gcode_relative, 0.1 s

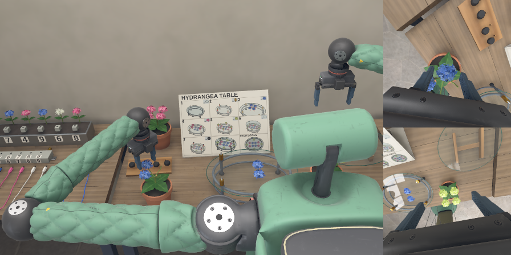R 631 -213 382, 0 0 -100, 0 -100 0, 110. L 540 513 206, 0 0 -100, 70 -72 0, 60. Camera -555 257 1168, 80 5 -59, 1 -100 -7

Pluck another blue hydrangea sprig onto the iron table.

T2 G91 G1 X0.0 Y0.0 Z-1.4
